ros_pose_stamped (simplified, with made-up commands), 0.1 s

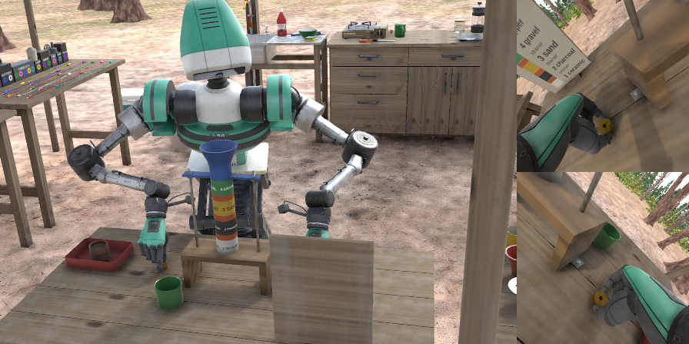R 503 -146 16, 0 0 -100, 100 -1 0, 12, tips 15 28 124, 16 66 125, 6 44 64, -10 41 57, -22 41 51. L 591 288 16, 0 1 -100, -98 18 0, 11, tips 14 -29 124, 15 -67 125, 6 -44 65, -10 -41 57, -22 -41 53. Base. Camera 2027 298 921, -92 -9 -37, -7 100 -6
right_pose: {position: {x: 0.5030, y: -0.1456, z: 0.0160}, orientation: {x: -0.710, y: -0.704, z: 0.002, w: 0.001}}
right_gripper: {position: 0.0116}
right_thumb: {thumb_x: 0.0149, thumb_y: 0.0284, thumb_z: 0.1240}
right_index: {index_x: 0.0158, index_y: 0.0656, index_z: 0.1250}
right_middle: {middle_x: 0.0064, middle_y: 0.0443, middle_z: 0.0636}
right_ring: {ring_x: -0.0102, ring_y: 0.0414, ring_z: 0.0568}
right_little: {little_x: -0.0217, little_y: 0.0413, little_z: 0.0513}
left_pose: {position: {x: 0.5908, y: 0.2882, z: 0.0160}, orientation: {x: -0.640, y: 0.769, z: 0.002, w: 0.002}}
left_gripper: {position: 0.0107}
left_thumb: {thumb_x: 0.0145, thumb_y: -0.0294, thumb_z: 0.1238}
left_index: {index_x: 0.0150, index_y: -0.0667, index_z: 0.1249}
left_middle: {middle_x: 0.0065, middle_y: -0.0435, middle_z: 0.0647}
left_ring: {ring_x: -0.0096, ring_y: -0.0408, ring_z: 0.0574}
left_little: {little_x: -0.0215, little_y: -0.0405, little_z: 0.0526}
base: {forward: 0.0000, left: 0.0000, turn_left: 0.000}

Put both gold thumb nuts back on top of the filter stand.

right_pose: {position: {x: 0.5032, y: -0.1456, z: 0.0186}, orientation: {x: -0.710, y: -0.704, z: 0.002, w: 0.001}}
right_gripper: {position: 0.0000}
right_thumb: {thumb_x: 0.0165, thumb_y: 0.0440, thumb_z: 0.1194}
right_index: {index_x: 0.0174, index_y: 0.0497, index_z: 0.1200}
right_middle: {middle_x: 0.0064, middle_y: 0.0453, middle_z: 0.0626}
right_ring: {ring_x: -0.0102, ring_y: 0.0424, ring_z: 0.0558}
right_little: {little_x: -0.0213, little_y: 0.0413, little_z: 0.0511}
left_pose: {position: {x: 0.5910, y: 0.2882, z: 0.0186}, orientation: {x: -0.640, y: 0.769, z: 0.002, w: 0.002}}
left_gripper: {position: 0.0000}
left_thumb: {thumb_x: 0.0160, thumb_y: -0.0460, thumb_z: 0.1189}
left_index: {index_x: 0.0174, index_y: -0.0509, index_z: 0.1201}
left_middle: {middle_x: 0.0065, middle_y: -0.0446, middle_z: 0.0630}
left_ring: {ring_x: -0.0106, ring_y: -0.0416, ring_z: 0.0566}
left_little: {little_x: -0.0215, little_y: -0.0414, little_z: 0.0508}
base: {forward: -0.0001, left: 0.0002, turn_left: 0.000}
